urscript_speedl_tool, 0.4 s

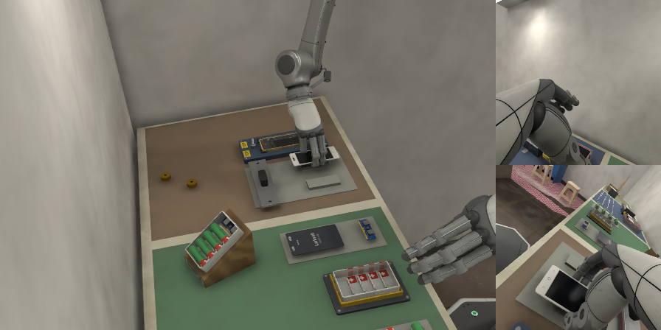R 79 908 1293, 0 100 0, 17 0 -99, 51, tips 13 17 134, 26 84 135, 7 85 135, -11 43 66. L 184 604 619, -80 59 13, 43 40 81, 104, tips 9 10 133, 25 -112 135, 7 -113 135, -11 -113 131. Base. Camera 944, -6 58 81, 99 10 0

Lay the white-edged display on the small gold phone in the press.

speedl(in_tool([-0.052, -0.095, -0.091, 0.00, -0.12, 0.00]), a=5) # right
rq_move(166) # right
set_thumb([0.000, 0.000, 0.000]) # right
set_index([0.000, 0.000, 0.000]) # right
set_middle([0.000, 0.000, 0.000]) # right
set_ring([0.000, 0.003, -0.007]) # right
speedl(in_tool([0.000, 0.000, 0.000, 0.00, 0.00, 0.00]), a=5) # left
rq_move(0) # left
set_thumb([0.000, 0.000, 0.000]) # left
set_index([0.000, 0.000, 0.000]) # left
set_middle([0.000, 0.000, 0.000]) # left
set_ring([0.000, 0.000, 0.000]) # left
set_base([0.000, 0.000, 0.000])
